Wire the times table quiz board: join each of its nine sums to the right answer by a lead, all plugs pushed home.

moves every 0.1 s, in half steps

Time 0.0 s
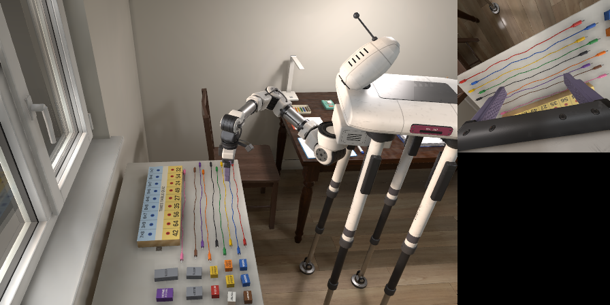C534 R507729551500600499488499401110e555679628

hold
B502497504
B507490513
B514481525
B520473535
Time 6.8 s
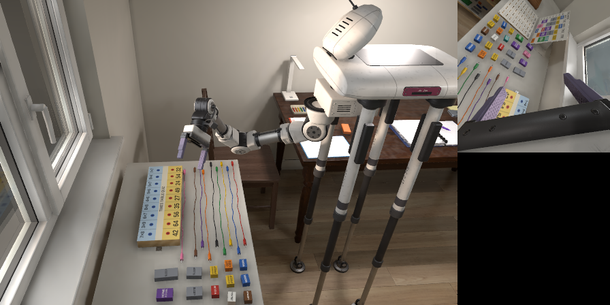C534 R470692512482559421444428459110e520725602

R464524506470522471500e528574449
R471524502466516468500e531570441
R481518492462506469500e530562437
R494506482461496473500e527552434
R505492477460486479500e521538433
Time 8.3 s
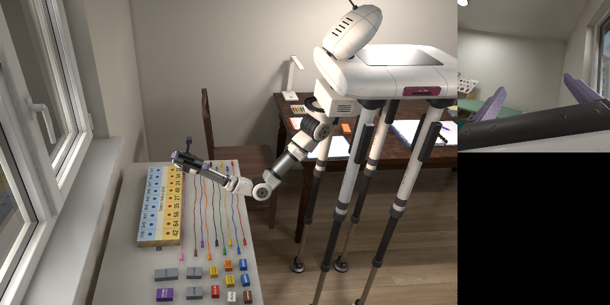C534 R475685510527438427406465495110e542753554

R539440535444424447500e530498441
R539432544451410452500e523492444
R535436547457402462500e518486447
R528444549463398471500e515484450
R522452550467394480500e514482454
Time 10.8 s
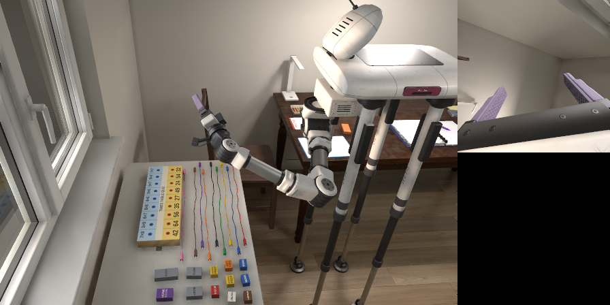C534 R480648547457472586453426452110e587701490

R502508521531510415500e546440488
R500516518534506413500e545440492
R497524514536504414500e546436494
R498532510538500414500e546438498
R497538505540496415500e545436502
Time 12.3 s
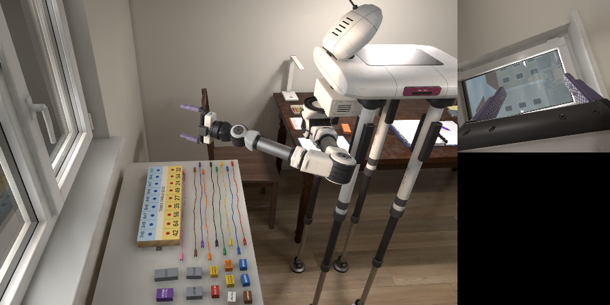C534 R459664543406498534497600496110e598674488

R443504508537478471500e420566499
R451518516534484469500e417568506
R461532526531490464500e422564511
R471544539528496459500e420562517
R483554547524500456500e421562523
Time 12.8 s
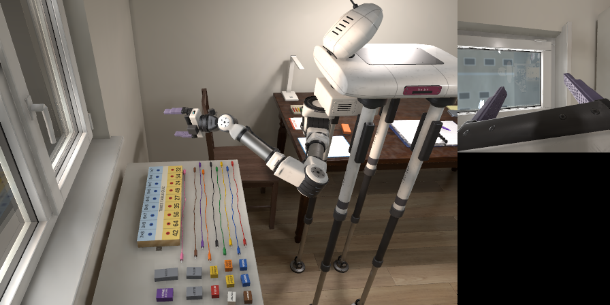C534 R448672550406521527528592526110e577690490

R493564558521506453500e426560527
R504564566517510453500e429552531
R514568575515516452500e430552538
R521572580513520452500e431552542
R522576585509522451500e430546548
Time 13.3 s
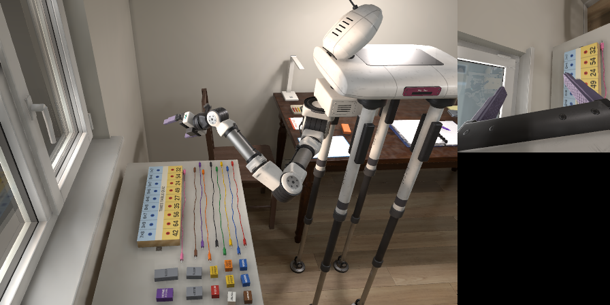C534 R451690569427553544568566532110e559705499

R522574585505522452500e429540552
R517572580499522457500e433532555
R510570574496518462500e437522554
R501568568493514466500e441516554
R496566565492510470500e442512557
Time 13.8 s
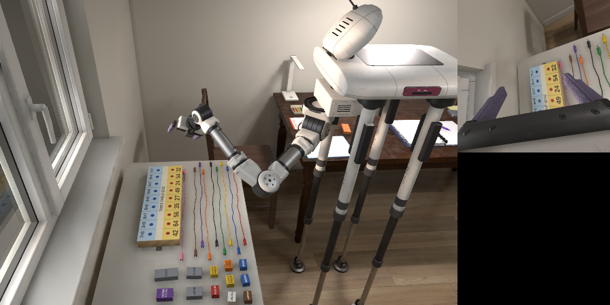C534 R454709589459575552591537518110e541713513

R491564559490508473500e447504554
R488564555487504477500e451502553
R486562552484502480500e456500552
R487560550484502482500e457500554
R488556546483500484500e462498553
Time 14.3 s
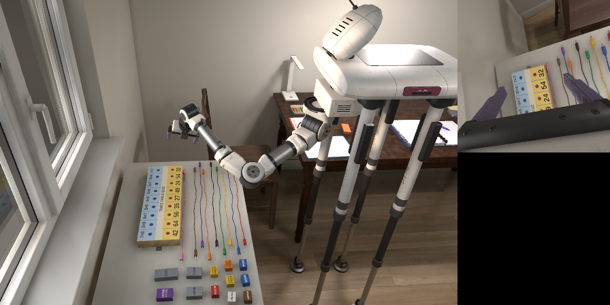C534 R451724602476586545597521512110e529714527

R490554543483500484500e466498552
R493550541483500486500e468496550
R495548540482500488500e473498547
R498546536484500490500e475498546
R501542533484500490500e478498544
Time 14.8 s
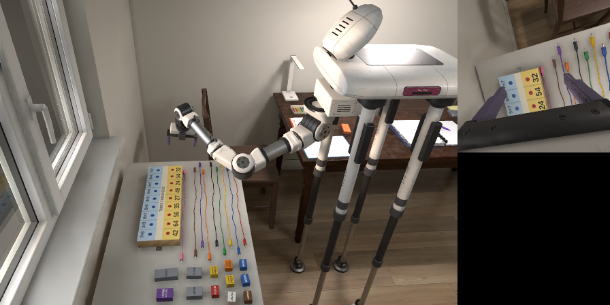C534 R449738614488595530599510509110e521713540

R501538531486500491500e480500543
R502534529485500493500e483500541
R502530527485500493500
R503528525487500495500
R503526521489500495500
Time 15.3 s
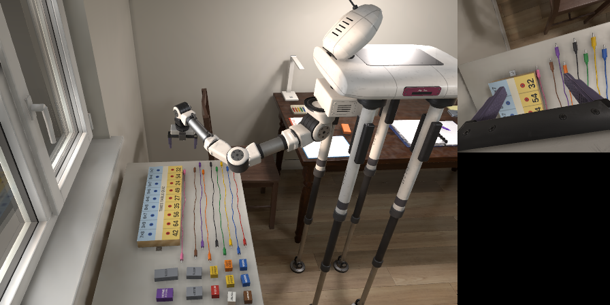C534 R449747621495598518600504508110e516712551

R504524519489498495500
R504520517489498495500
R505516515490500498500
R503514513492500498500
R504514511493500496500e497506522
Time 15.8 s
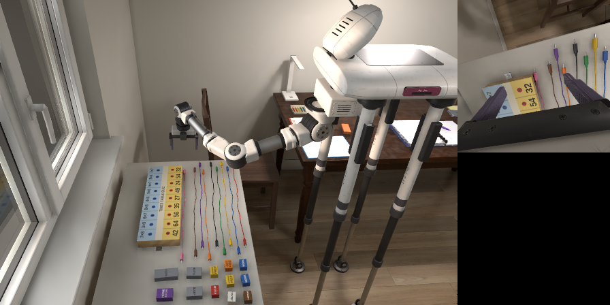C534 R450751625498600509600501509110e514712557

R502512509495500497500
R503510507496500499500
R503506505496500499500
R503504505
R500502502498500500500
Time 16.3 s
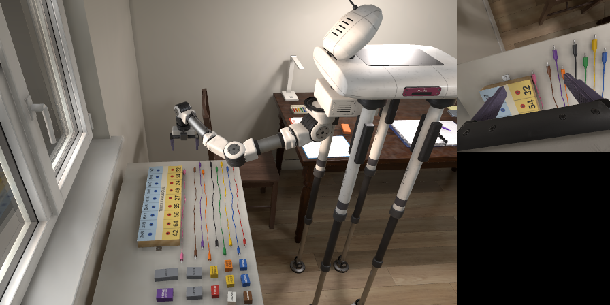C534 R451753626500600506600500509110e513712561

hold
R500500500
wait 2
R498520500500500500460
R497544497500500500460
R497564495500498500460
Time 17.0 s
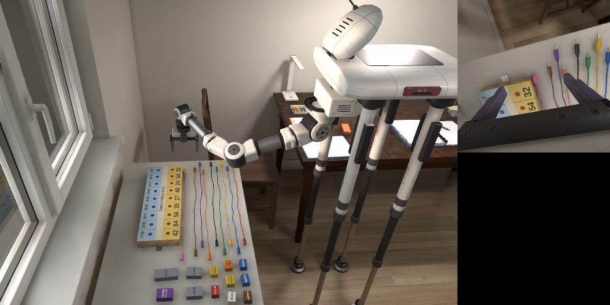C534 R451758626500600505600500509109e514714561

R497570495500498500460
R497562495500498500460
R497546497500498500460
R498524500500500500460
Re501498496
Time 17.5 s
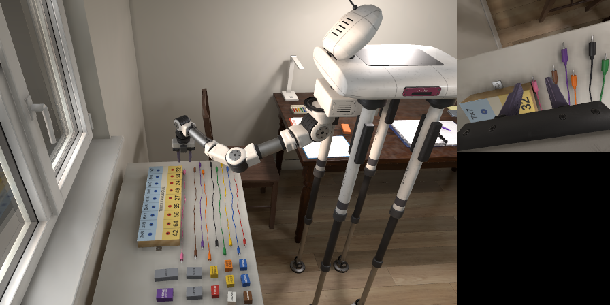C534 R450771625500600505599499510037e516721562

R500500500
hold
R500504498500500500493
R497520497
R495536497500498500500
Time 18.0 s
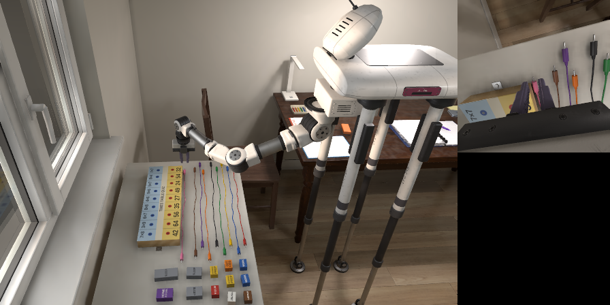C534 R450773625500600505599500510019e516721562

R496548499e507514504
R498548502e507514506
R500540500e505512503
R500530500500500502481
R500516500
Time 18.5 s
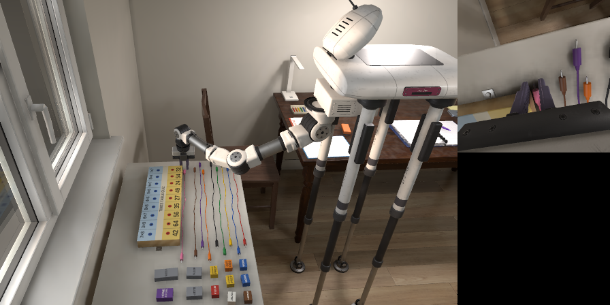C534 R449784625499600505599500511019e518725563

hold
hold
hold
hold
R502500500
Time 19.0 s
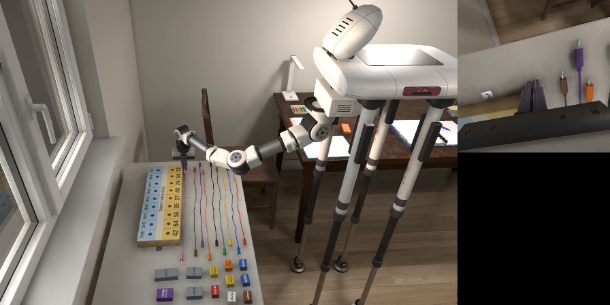C534 R449784625499600505599501511002e518725563

R510500500
R518498500
R524500501
R522500501500500498518
R514500501
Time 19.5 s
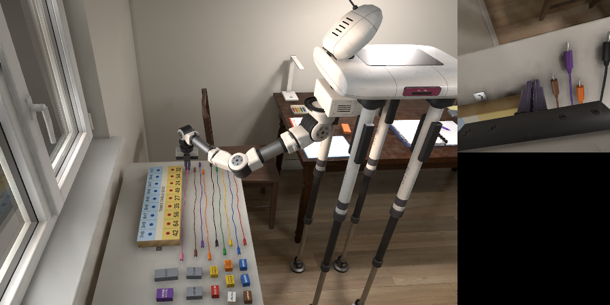C534 R453784625499600505599500511002e519727561

hold
hold
hold
hold
R500498500502500500500
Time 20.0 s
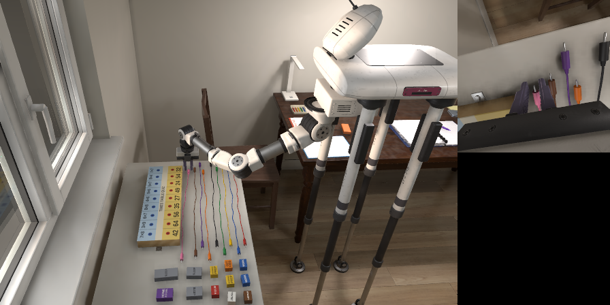C534 R454784625500600505599500511020e520727560

R501486496510500502500
R502476492520500502503
R500476490532500503500
R500482490542500503500e539534445
R501486488546500504500
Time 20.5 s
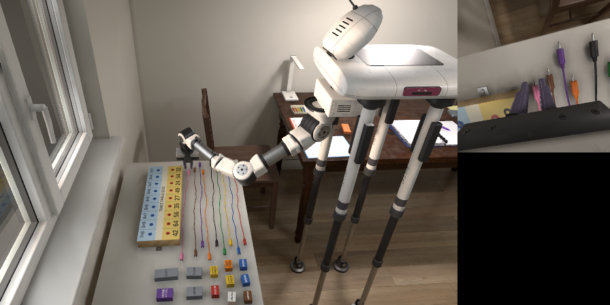C534 R454780624497597522599500511020e525732551

R501486486548500505500
R502486484548500505500
R500486482548500505500
R500488480542500503500
R501490478536500504500
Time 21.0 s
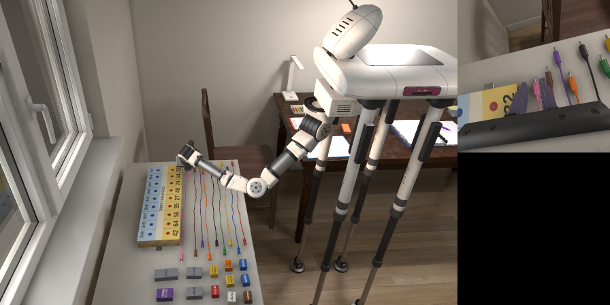C534 R455776619493577563599500511023e539745543

R501494486522500503500
hold
hold
hold
R501512504498502500495
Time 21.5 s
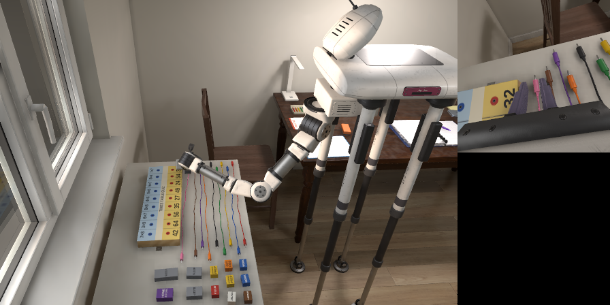C534 R455776617492570570599501511023e542748543

R500524508498506500500e493496505
R500530510e492496507
R499528506500504498500
R501524504
R500518502
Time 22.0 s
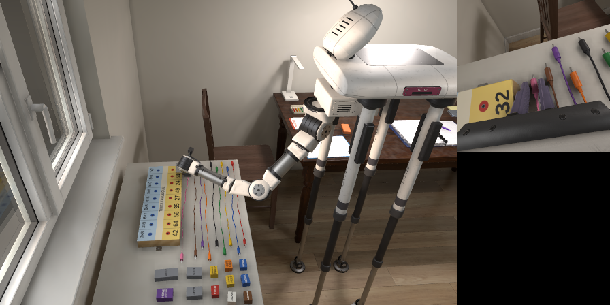C534 R455782619495571571600499507018e541748545

R500510500
hold
hold
R500500500500500500482
hold
hold
